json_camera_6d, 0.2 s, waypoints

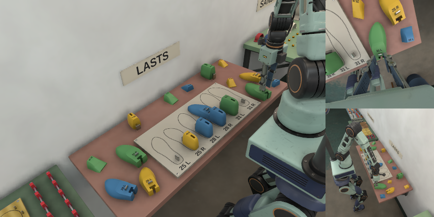R 455 -108 1068, 9 76 64, 84 -41 37, 28. Base. Camera 724, -10 -76 -64
{"arm": {"position": [0.455, -0.108, 1.068], "rotation": [-0.542, -0.502, 0.674, 0.835, -0.407, 0.369], "gripper": 0.028}, "base": [0.000, 0.000, 0.000]}

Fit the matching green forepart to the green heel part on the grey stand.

{"arm": {"position": [0.456, -0.106, 1.069], "rotation": [-0.547, -0.499, 0.672, 0.832, -0.415, 0.369], "gripper": 0.028}, "base": [0.000, 0.000, 0.000]}
